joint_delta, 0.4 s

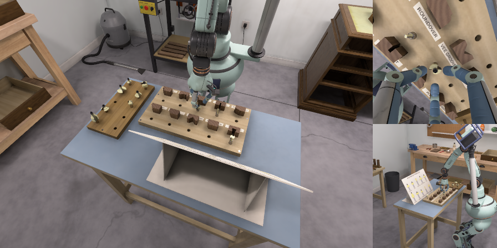R joints -7 6 132 -3 31 74, 317 38 59, 1 -1 -100, 43 -90 1, 36, tips 0 -26 147, 22 13 146, -23 13 147. Torso joints 215. Base. Camera 845 191 612, -57 -23 -79, -36 93 -1

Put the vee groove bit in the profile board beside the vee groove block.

R602497465537537341496t500502500i499499500m502499500 B500500500
